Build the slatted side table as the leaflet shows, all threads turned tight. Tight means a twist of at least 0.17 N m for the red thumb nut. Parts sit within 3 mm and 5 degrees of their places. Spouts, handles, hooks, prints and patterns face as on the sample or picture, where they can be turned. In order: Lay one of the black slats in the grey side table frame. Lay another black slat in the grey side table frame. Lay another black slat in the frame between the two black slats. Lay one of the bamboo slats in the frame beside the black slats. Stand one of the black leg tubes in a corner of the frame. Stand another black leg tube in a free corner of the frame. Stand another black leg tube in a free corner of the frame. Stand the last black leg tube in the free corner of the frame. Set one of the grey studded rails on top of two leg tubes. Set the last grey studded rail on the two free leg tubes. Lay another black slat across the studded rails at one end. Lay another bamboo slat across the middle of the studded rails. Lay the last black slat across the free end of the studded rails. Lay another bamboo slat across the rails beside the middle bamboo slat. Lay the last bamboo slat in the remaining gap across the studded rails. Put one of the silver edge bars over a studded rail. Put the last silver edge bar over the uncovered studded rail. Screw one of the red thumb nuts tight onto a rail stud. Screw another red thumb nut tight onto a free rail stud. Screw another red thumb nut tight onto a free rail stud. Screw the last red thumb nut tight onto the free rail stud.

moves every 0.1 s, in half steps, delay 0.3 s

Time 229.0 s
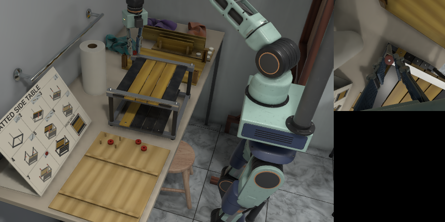C539 R481707618500600501593500537023e542605562

R502504499498606501500
R502504499500602500500
R502504499500604500500
R502504499500604500500
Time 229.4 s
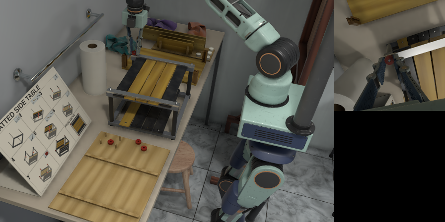C539 R481707618500600501591500459023e539606558

R502504499500604500500
R502504499500604500500
R502504499500604500500
R502504499499604498500e491506491
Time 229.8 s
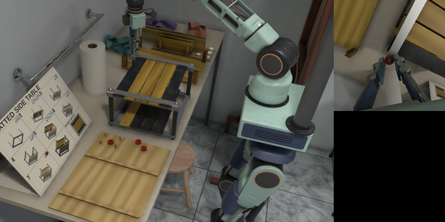C539 R481707617500600501535501406023e536606555

R502504499499598498500
R502504499499562498500
hold
hold
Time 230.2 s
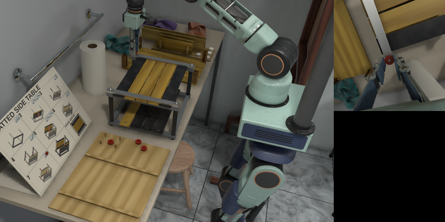C539 R481707617500600501458501409023e533607552

hold
R502504499498486501510
R502504499500468500508
R502502499500436500500
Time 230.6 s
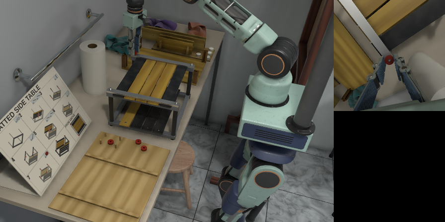C539 R481707617500600501443501418023e532608551

R501500502500408500500
R501500502500398500500
R498500501500396500500
R498498501500396500500
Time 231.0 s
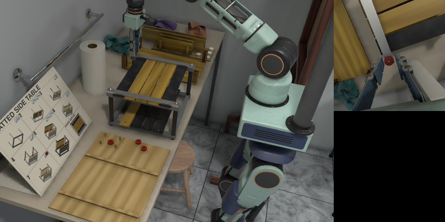C539 R481708617499600501475501403031e533607552

R500498500500396500500
R500498500500398500500
R500500500500396500500
R500500500500396500500
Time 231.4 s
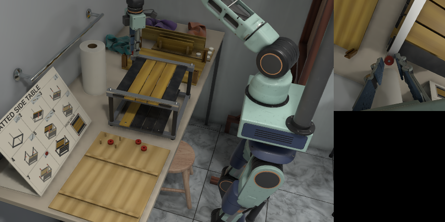C539 R481708617500600501551501414031e536606556

R500500500500396500500
R500500500500396500500
R500500500500396500500
R500500500500398500500
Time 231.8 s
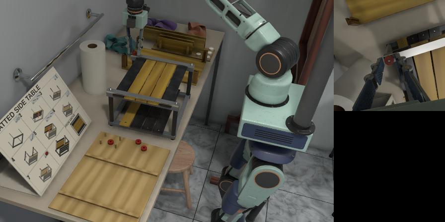C539 R481708617500600501597500477031e539606559

R500500500500396500500
R502500499500396500500
R500500500500396500500
R500500500500396500500
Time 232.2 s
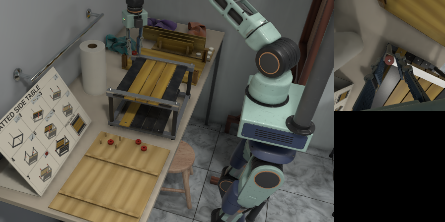C539 R481708617500600501585500553031e542606562

R499500498500396500500
R500500500500396500500
R500500500500396500500
R498500501500396500500e518510520
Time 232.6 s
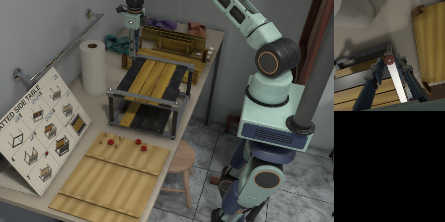C539 R481708617500600501521499598031e545606565

R500500500500396500500
R500500500500398500500
R500500500500396500500
R500500500500396500500
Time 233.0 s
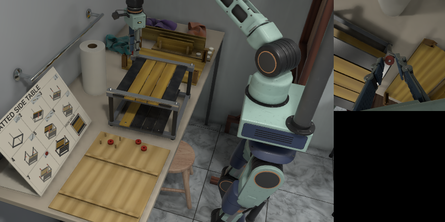C539 R481708617500600501445499583031e549607569

R500500500500396500500
R500500500500396500500
R500500500500396500500
R500500500501396502500
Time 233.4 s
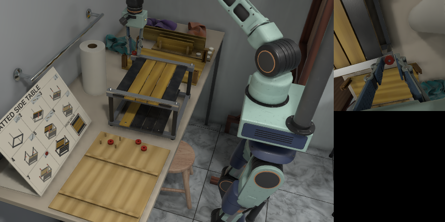C539 R481708617500600501404500529031e551609572

R500500500500404500500
R500500500500438500500
hold
R500500500500498500500
